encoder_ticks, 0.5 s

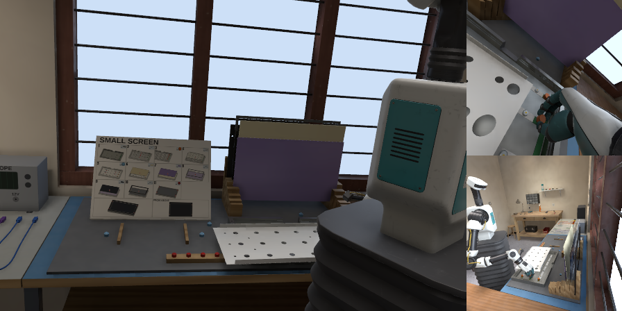R joints -20 26 116 -1 -66 45, 343 -375 863, 0 0 -100, 87 -49 0, 8, tips 15 36 124, 24 59 125, 5 58 125, -10 43 56, -22 41 51. Torso joints 440. Base. Camera -351 786 1433, 73 -63 -25, -63 -77 8
1819,2339,3366,2032,1301,2562,8,15,36,124,24,59,125,5,58,125,-10,43,56,-22,41,51,440,0,0,2048

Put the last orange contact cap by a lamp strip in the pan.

1824,2335,3361,2031,1302,2557,0,17,55,117,21,46,120,5,50,122,-11,42,56,-21,40,52,440,0,0,2048
